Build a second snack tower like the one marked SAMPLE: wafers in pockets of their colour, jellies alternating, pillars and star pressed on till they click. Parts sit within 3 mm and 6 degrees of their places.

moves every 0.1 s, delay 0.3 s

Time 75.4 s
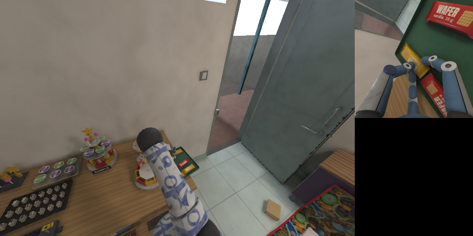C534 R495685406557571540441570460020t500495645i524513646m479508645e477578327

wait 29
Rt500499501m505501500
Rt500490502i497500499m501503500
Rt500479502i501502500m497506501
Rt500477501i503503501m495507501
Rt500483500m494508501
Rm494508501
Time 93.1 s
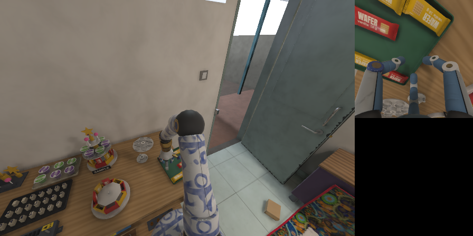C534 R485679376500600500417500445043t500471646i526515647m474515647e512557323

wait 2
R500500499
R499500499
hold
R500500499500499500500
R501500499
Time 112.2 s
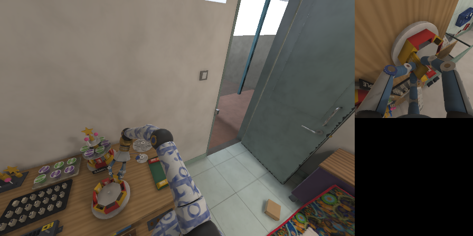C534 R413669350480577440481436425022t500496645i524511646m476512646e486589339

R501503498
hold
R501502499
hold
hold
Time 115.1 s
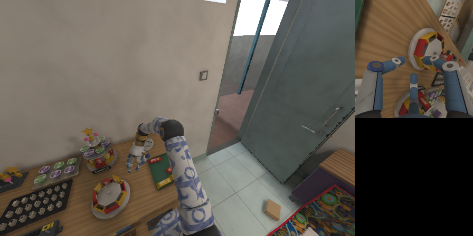C534 R433665359471579447415453477044t500470647i526515646m474515646e498574335

R531505507488531484500
R530504507488531485500
R530504507487531485500
R530505507486531485500
R530505507486531486500
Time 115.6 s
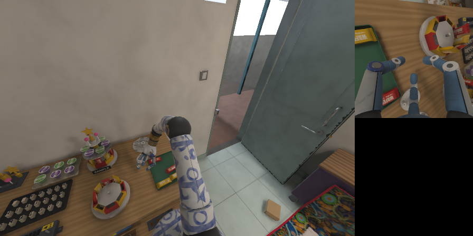C534 R449667363463578450410483539044t500470647i526515646m474515646e504570334

R530505507485530486500
R530505507484530486500
R530506507484530486500
R530506506484530487500
R530505507483530487500
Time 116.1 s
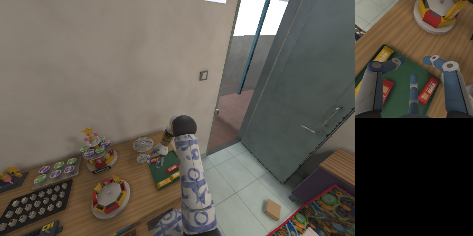C534 R465670368456576453448520583044t500470647i526515646m474515646e509569334

R530505507482529487500
R530506507482529487500
R531507507482529487500
R530508507481529488500
R528510507481528489500
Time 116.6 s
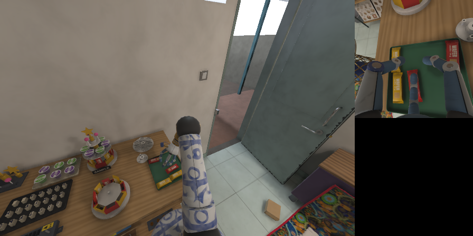C534 R481672373448574456507555584044t500470647i526515646m474515646e513572337

R522511504486521491500
R514511502491513494500
R507507500496506497500
R502503499
hold
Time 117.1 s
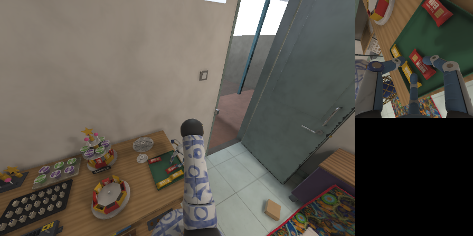C534 R495677377442571459554570546044t500470647i526515646m474515646e518578341

hold
hold
hold
R500500499
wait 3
R500508498500498500500e494516508
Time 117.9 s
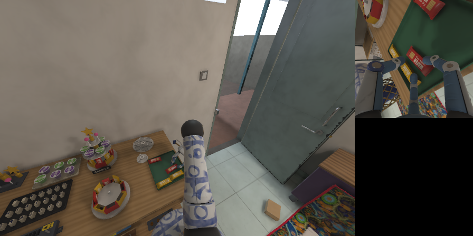C534 R497679377442571460558571540044t500470647i526515646m474515646e518579342

R499516498500495501500
R499518499
R500514499
R500508499
R500503499
Ri500501501
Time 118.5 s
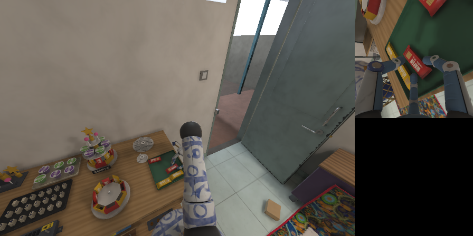C534 R497683377443570457556571542044t500470647i526515646m474515646e517584344

Rt500503500i499501501m502500501
Rt500505500i497499501m504499501
Rt500505500i496499501
Rt500505500i500501500m500501500
Rt500505500i500502500
Rt500505500
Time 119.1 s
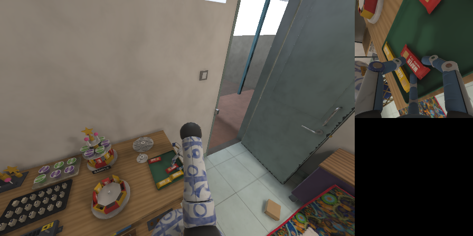C534 R497685377443570457556571543040t500473647i525513646m475513647e517585345

Rt500505500m500502500
Rt500505500
Rt500505500
Rt500505500
Rt500505500
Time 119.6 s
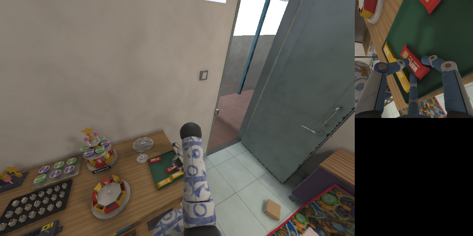C534 R496685377443570457556571543034t500481647i525512646m475513646e517585345

Rt500505500
Rt500505500
Rt500505500
Rt500505500
Rt500501499i497500499m503500499
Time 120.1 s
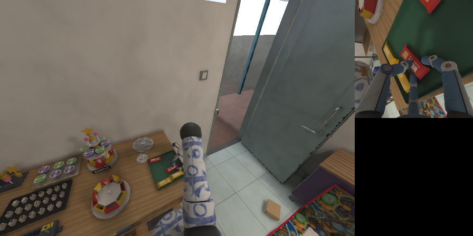C534 R496685377443570457556571543029t500488647i525512646m475513646e517585345

Rt500502498i494498498m506498498
hold
Rt500502499i494498499m506498499
hold
hold
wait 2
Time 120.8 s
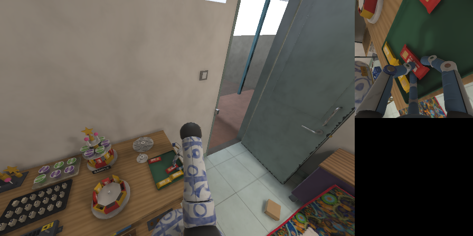C534 R496685377443570457556571543022t500495645i524511646m476512646e517585345

hold
R501494499
R499486498501498500500
R493475494506493503500
R486468490512488507500
R479471487517482511500
R475480484520478513500
R473486483521476514500
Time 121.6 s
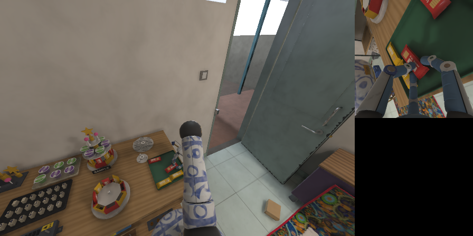C534 R495679376444571458553570548022t500496645i524511647m476512647e516580342

R473489483521476513500
R473490483521476513500
R473491483521476513500
R473491483522476512500
R472491483522476512500
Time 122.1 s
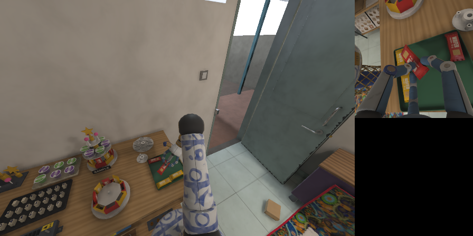C534 R482669369444573462512553584022t500496645i524511647m476512647e515566332

R473491482521476512500
R473491483522475511500
R473491483522475511500
R473491482522475511500
R473491482522475510500
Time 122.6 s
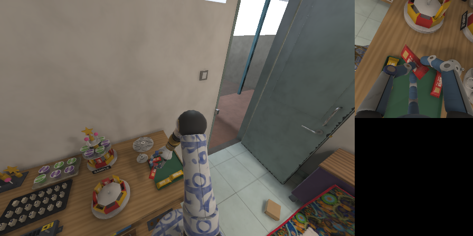C534 R466664360443575467462512592022t500496645i524511647m476512647e514557323

R473491483521475510500
R473491483522475510500
R474491483522475509500e491497495
R473491483522475509500
R473492483522475509500
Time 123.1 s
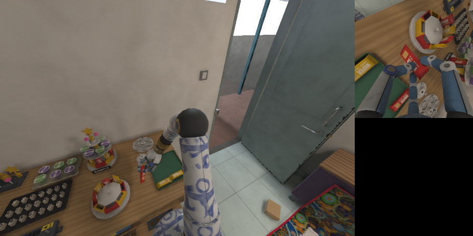C534 R451659351443577472427468560022t500496645i524511647m476512647e513552316

R473492483522475508500
R473492482522474508500
R473494482522474507500
R475496484521476507500
R480501487516481506500
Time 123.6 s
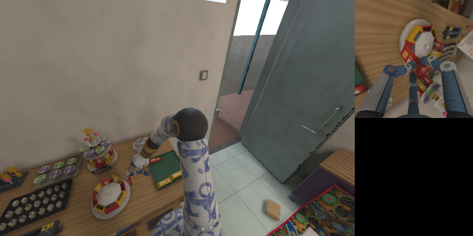C534 R436655343443579478419442502022t500496645i524511647m476512647e511548309

R488505491510488503500
R495504495505495502500
hold
hold
R501500499500500500500
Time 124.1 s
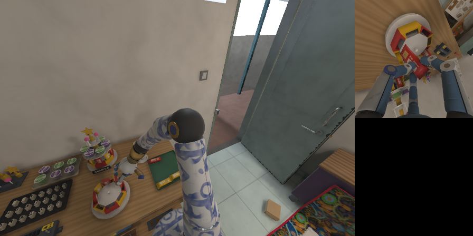C534 R424654336443580481434442453022t500496645i524511647m476512647e508548309

R501500499
hold
hold
hold
R501508500499500502500
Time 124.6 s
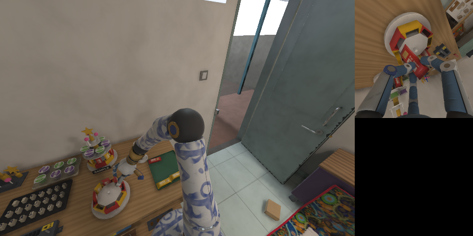C534 R423654335443580482435442451022t500496645i524511647m476512647e508548309

R502516501499500504500
R502515501
R502510499
R502506497
R502505498499500500500
R499507503493500497500
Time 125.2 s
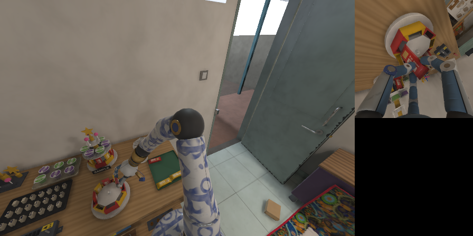C534 R423659336440578481437439452022t500496645i524511647m476512647e510551314

R497509508488500494500
R502513509491500494500
R508514507
R507513503
R504512500
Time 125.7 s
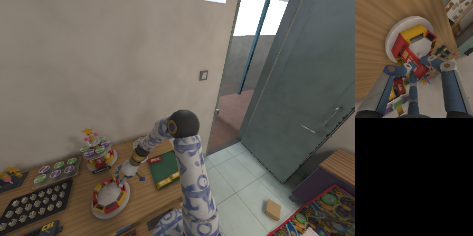C534 R423663338443578473434438458022t500496645i524511647m476512647e506555319

R501507499
R501502498
hold
R501500499
hold
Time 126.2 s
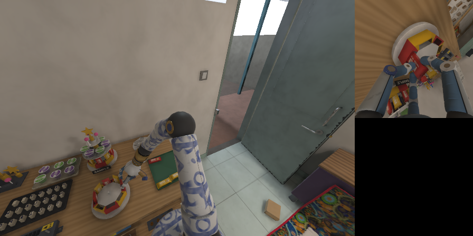C534 R425669340445579471433438459022t500496645i524511647m476512647e505559324

hold
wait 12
R500500499501500499500
R500500499502500497500
R500502499
R501503499
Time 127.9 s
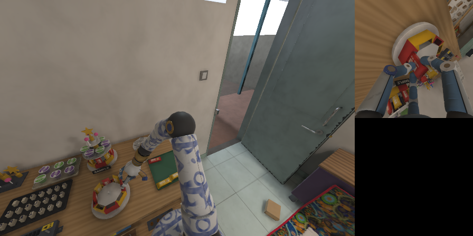C534 R425669340445579471433438459022t500496645i524511647m476512647e505559324

R501503499
hold
hold
hold
Rt500494501i496500499m504500499
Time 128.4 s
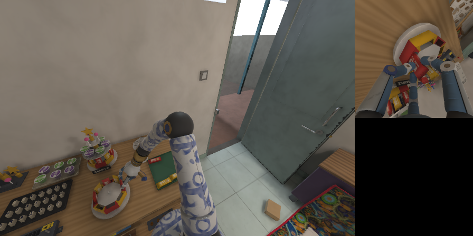C534 R425670340448581473431441458022t500496645i523512647m476512647e504559323

Rt500483502i500502500m500502500
Rt500476502i502503500m498503500
Rt500481501i502503500
Ri502502500m498502500
Ri501501500m499501500
R501500499
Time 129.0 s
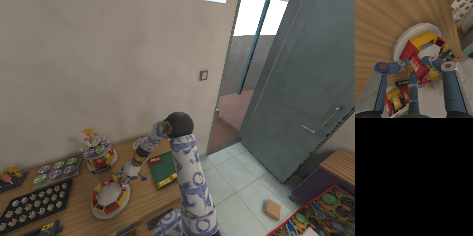C534 R425670340448581473431441458038t500476647i525514647m475514647e504559323

hold
hold
R505498501
R511494504501500499500
R522486507502501493500
